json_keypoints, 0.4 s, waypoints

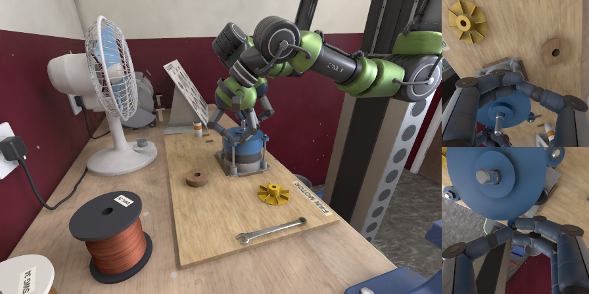R 457 40 109, -2 5 -100, 50 -86 -5, 0, tips 0 -12 128, 12 9 131, -12 3 130. L 553 135 110, 4 -2 -100, 89 -45 5, 0, tips 0 10 127, 12 1 128, -12 -9 131. Base. Camera 721 562 322, -27 -86 -44, -95 32 -3
{"right": {"points": [459.3, 34.2, 229.2, 451.7, 48.7, 109.9, 461.9, 31.1, 108.9], "thumb": [0.0, -11.7, 128.2], "index": [11.5, 8.6, 131.2], "middle": [-11.5, 3.0, 129.7]}, "left": {"points": [548.2, 137.5, 229.5, 562.1, 130.5, 110.1, 544.3, 139.4, 109.2], "thumb": [0.0, 9.8, 126.9], "index": [11.5, 0.5, 128.1], "middle": [-11.5, -8.5, 131.2]}, "base": [0.0, 0.0, 0.000]}

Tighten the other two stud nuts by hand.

{"right": {"points": [453.3, 39.0, 229.3, 458.5, 53.9, 109.9, 452.1, 34.9, 108.9], "thumb": [0.0, -8.7, 127.2], "index": [11.5, 5.5, 129.7], "middle": [-11.5, 0.0, 128.7]}, "left": {"points": [555.5, 136.4, 229.7, 559.8, 121.4, 110.3, 554.5, 140.6, 109.4], "thumb": [0.0, 2.7, 122.8], "index": [11.5, 7.1, 126.0], "middle": [-11.5, 1.6, 126.1]}, "base": [-0.1, -0.1, 0.000]}
